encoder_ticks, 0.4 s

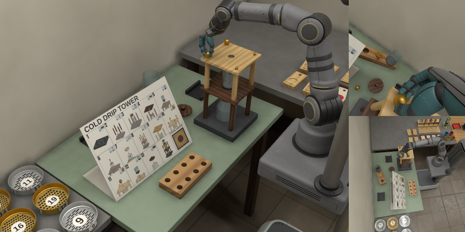R joints 34 18 37 86 -22 55 25, 543 -34 351, -16 5 -99, 94 -28 -17, 14, tips 12 25 104, 20 52 105, 6 52 105. Torso joints 574. Base. Camera -259 1199 1237, 48 -61 -63, -79 -61 -1
2434,2249,2472,3026,1801,2670,2330,14,12,25,104,20,52,105,6,52,105,574,0,0,2048

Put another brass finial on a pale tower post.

2434,2250,2470,3032,1799,2662,2332,0,13,34,102,19,48,104,5,48,104,574,0,0,2048
